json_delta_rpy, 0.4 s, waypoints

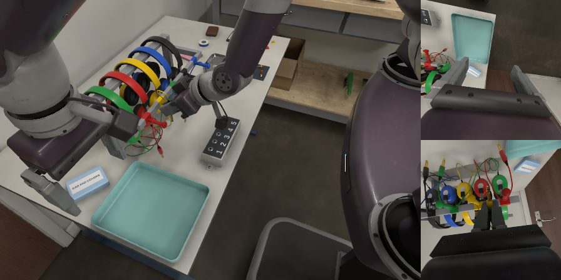R 560 -6 228, 76 1 -65, -2 100 0, 11. L 497 280 354, 0 0 -100, 0 100 0, 94. Base. Camera 254 390 673, 28 -59 -76, -91 -41 -1

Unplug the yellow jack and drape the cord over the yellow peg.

{"right": {"position": {"x": -2.4, "y": -6.0, "z": -97.9}, "rotation": {"roll": 0.3, "pitch": 0.0, "yaw": 1.1}, "grip": 0.00}, "left": {"position": {"x": 0.8, "y": -1.4, "z": 0.1}}, "base": {"forward": -0.2, "left": 0.4, "turn_left": 0.1}}
